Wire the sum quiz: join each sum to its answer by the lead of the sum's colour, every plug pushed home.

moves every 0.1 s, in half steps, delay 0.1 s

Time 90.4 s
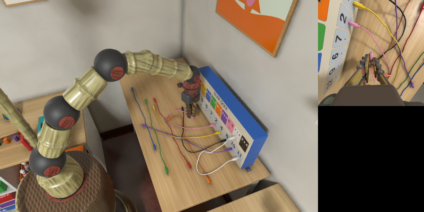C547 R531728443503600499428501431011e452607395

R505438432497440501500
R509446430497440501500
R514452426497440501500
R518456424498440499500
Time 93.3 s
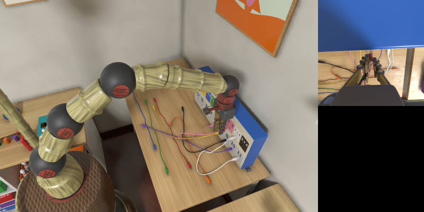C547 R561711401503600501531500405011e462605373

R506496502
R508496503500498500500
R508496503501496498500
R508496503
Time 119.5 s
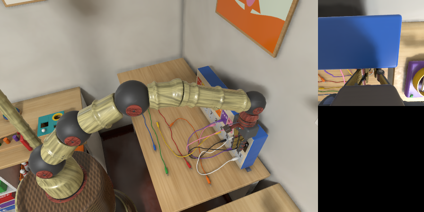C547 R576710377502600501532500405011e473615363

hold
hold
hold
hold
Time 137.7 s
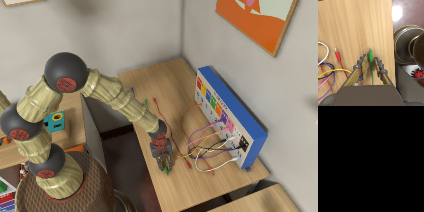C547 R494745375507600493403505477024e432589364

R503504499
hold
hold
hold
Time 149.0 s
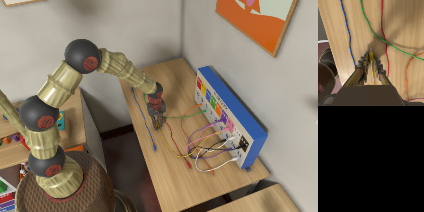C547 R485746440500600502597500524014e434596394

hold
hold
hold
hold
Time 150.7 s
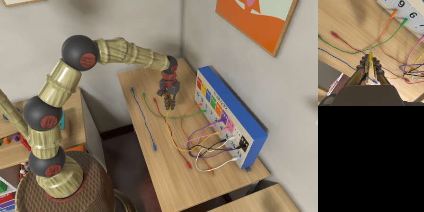C547 R506716449501600501580500440011e434592391

R566472535501560498500
R573474537501558498500
R581482540501546498500
R584490539501534498500
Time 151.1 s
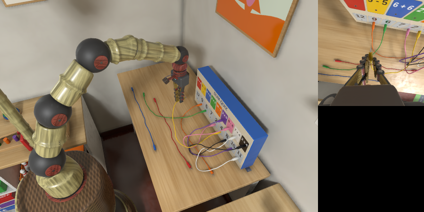C547 R520710458502600500546499411011e442599397

R573496530503518499500
R555500521
R535500513501500498500
R522500507
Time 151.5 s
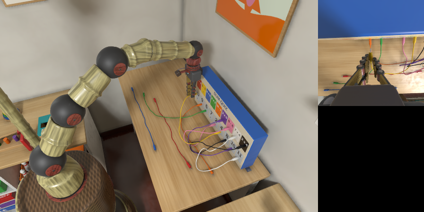C547 R536710465501600500531500405011e453610403

R511500502
hold
R501496498
R499496497
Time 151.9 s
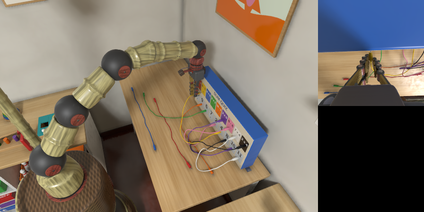C547 R539711466502600500531500405011e455613404

hold
hold
R503494499
R507494500501500498500
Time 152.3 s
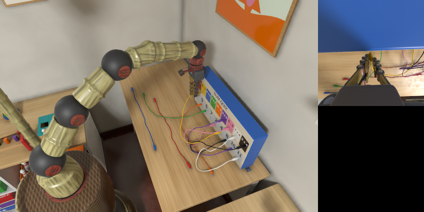C547 R539711466502600500532500405011e455614404

R509494501
R509496501
R509496501
R507498500
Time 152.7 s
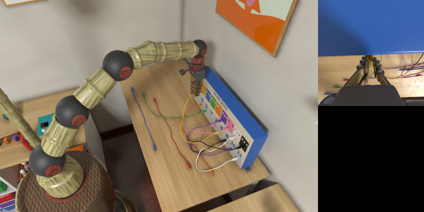C547 R541710467503600501532500405011e456615405

R509496501
R512494500501500498500
hold
hold
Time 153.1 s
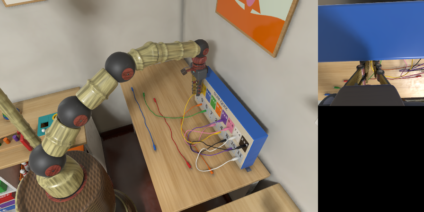C547 R543710468502600500532500405011e458617405

hold
hold
R506494499
R509494501502500497500
R512492500
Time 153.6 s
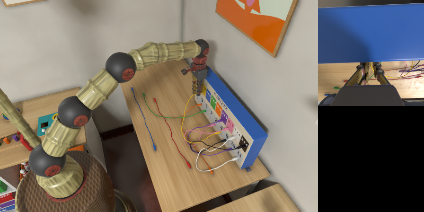C547 R543711468503600501532500405011e458618406

R513492501
R515492502502500494500
R518492502
R519490503
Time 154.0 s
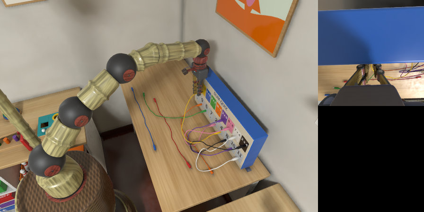C547 R544711468503600500532500405011e459619406

R519490503503500495500
hold
hold
R504494498502500497500
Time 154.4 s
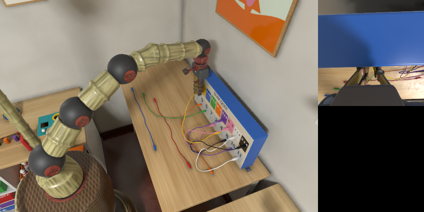C547 R545711468503600501532500405011e460620406

R498496496501500498513
R495498497
hold
hold
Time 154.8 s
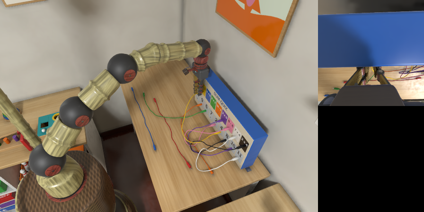C547 R545711468503600501532500405011e459619406

hold
R498494496500500500500
R496490495
R485474490500502500500
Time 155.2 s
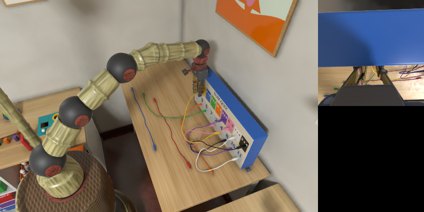C547 R544711468503600501532500405024e459618406

R469456478500508500500
R457448444503522499500
R454456412503536499500
R461478390503548499500
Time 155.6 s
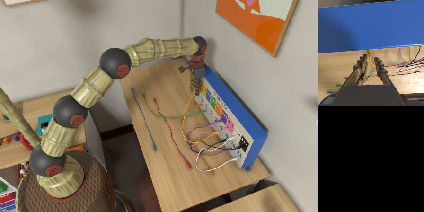C547 R539704463504600501525500403024e453609401

R468498387503554499500
R475512391500556500500
R479514396500556500500
R479520399501558498500
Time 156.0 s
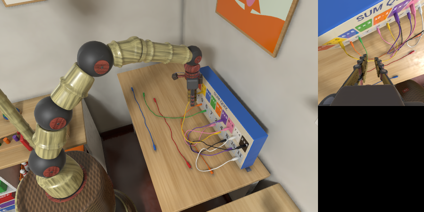C547 R532703440506600501487502401024e444595387

R481522400501558498500
R483524401499558497500
R483526401499558497500
R482532398499556497500
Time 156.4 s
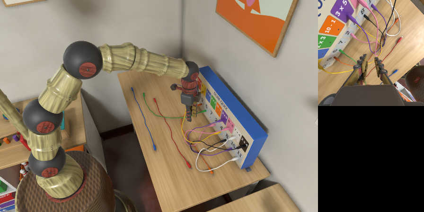C547 R528708419507600500447504415024e439589377

R483536392499556497500
R485544390498552499500
R485550393498546499500
R487554406498532499500
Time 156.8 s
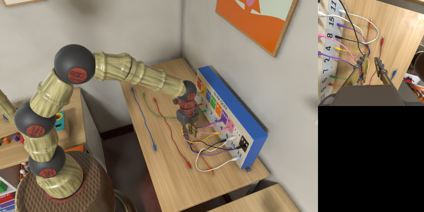C547 R525716396508600496417505444024e437587369

R488556421498518499500
R492550445
R494542468
R497528486
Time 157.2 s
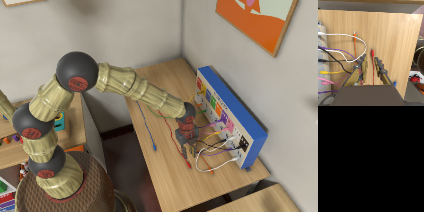C547 R522728379508600495409505458024e440590364

R497518493498500499500
R498508496
R498502499
hold
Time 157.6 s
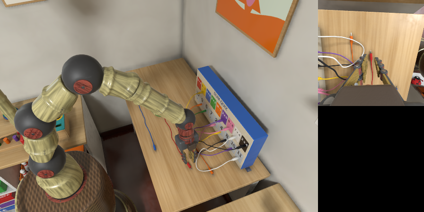C547 R522734377508599494409505458024e442592364

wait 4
R497498501
hold
hold
hold
R493516515500498500500
